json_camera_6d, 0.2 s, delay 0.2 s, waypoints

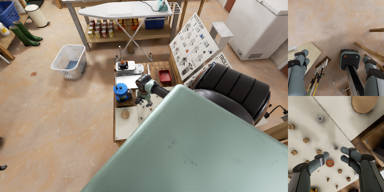R 0 53 921, 0 55 84, -85 -45 29, 27, tips 0 -25 145, 12 19 146, -12 19 146. L -599 326 489, 0 55 84, 64 -64 42, 126, tips 0 75 145, 12 -74 147, -12 -74 147. Base. Head -50 57. Camera 1674, 0 -54 -84
{"right": {"position": [0.000, 0.053, 0.921], "rotation": [-0.534, 0.708, -0.462, -0.845, -0.448, 0.291], "gripper": 0.027, "thumb": [0.000, -0.025, 0.145], "index": [0.012, 0.019, 0.146], "middle": [-0.012, 0.019, 0.146]}, "left": {"position": [-0.599, 0.326, 0.489], "rotation": [-0.765, -0.539, 0.351, 0.644, -0.642, 0.417], "gripper": 0.126, "thumb": [0.000, 0.075, 0.145], "index": [0.012, -0.074, 0.147], "middle": [-0.012, -0.074, 0.147]}, "base": [0.000, 0.000, 0.000], "head": [-0.871, 0.993]}

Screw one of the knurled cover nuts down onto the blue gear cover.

{"right": {"position": [0.000, 0.054, 0.925], "rotation": [-0.534, 0.710, -0.459, -0.845, -0.449, 0.288], "gripper": 0.020, "thumb": [0.000, -0.021, 0.146], "index": [0.012, 0.020, 0.147], "middle": [-0.012, 0.020, 0.147]}, "left": {"position": [-0.599, 0.326, 0.489], "rotation": [-0.765, -0.539, 0.351, 0.644, -0.642, 0.416], "gripper": 0.126, "thumb": [0.000, 0.075, 0.145], "index": [0.012, -0.074, 0.147], "middle": [-0.012, -0.074, 0.147]}, "base": [0.000, 0.001, 0.001], "head": [-0.871, 0.993]}
